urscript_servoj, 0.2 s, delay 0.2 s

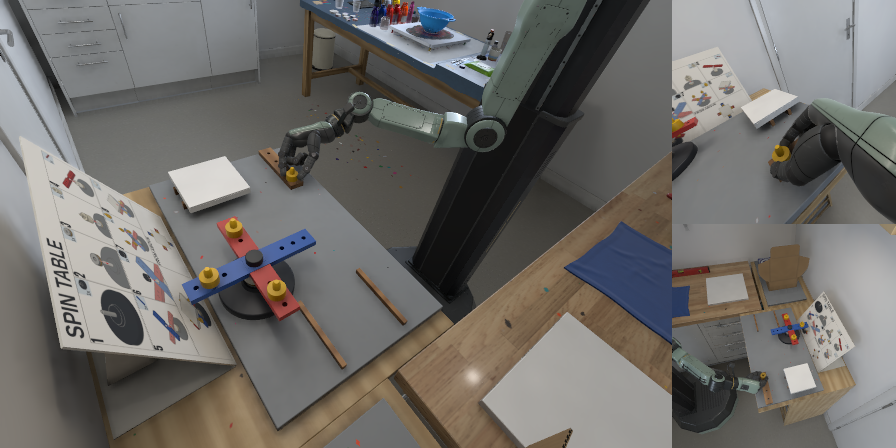R joints 50 -4 99 49 -54 6, 533 -247 51, 63 49 -60, 61 -79 0, 14, tips 19 33 149, 20 80 151, 8 52 89, -13 48 80. Torso joints 779. Base. Camera 933 363 606, -49 -50 -71, -79 61 11
servoj([0.8757, -0.0749, 1.7238, 0.8581, -0.9475, 0.1085])
rq_move(224)
set_thumb([0.019, 0.033, 0.149])
set_index([0.020, 0.080, 0.151])
set_middle([0.008, 0.052, 0.089])
set_ring([-0.013, 0.048, 0.080])
set_torso([0.779])
set_base([0.000, 0.000, 0.0000])

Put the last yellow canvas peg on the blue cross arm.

servoj([0.8767, -0.0760, 1.7365, 0.8526, -0.9553, 0.1183])
rq_move(255)
set_thumb([0.021, 0.046, 0.145])
set_index([0.022, 0.064, 0.146])
set_middle([0.008, 0.052, 0.085])
set_ring([-0.013, 0.048, 0.076])
set_base([0.000, 0.000, -0.0001])
